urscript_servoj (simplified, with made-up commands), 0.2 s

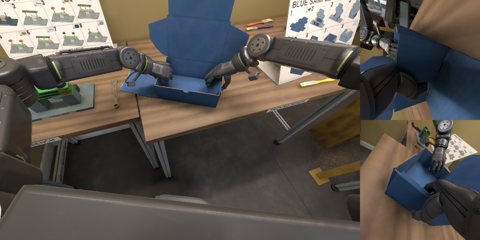R joints 97 36 -111 80 130 -47 -55, 564 -98 38, 0 1 -100, 15 99 1, 38, tips 13 20 103, 18 70 105, 3 71 105, -10 71 102, -23 66 92. L joints 86 44 -101 89 111 -29 -81, 608 116 25, 59 -8 -80, 14 99 0, 0, tips 15 -30 102, 18 -39 105, 6 -39 103, -10 -38 101, -23 -39 91. Torso joints 690. Base. Head 6 57. Camera 120 8 466, 54 5 -84, 10 -99 0
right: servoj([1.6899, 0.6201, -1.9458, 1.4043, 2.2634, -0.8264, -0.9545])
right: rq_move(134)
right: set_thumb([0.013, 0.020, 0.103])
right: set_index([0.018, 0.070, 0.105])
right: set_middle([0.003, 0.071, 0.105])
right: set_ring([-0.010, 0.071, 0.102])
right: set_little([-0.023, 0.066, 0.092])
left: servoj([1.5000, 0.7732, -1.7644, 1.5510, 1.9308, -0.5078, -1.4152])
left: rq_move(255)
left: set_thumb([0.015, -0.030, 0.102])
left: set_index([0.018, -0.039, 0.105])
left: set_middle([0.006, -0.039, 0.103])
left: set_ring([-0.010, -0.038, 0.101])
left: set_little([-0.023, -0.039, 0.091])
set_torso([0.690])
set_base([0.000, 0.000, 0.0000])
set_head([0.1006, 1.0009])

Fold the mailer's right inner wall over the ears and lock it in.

right: servoj([1.6826, 0.6260, -1.9479, 1.3945, 2.2610, -0.8360, -0.9648])
right: rq_move(180)
right: set_index([0.018, 0.063, 0.105])
right: set_middle([0.003, 0.069, 0.105])
right: set_little([-0.023, 0.065, 0.092])
left: servoj([1.4780, 0.7778, -1.7633, 1.5535, 1.9183, -0.4687, -1.4368])
left: set_thumb([0.017, -0.057, 0.088])
left: set_index([0.014, -0.021, 0.094])
left: set_middle([0.005, -0.034, 0.100])
left: set_ring([-0.009, -0.036, 0.100])
set_torso([0.689])
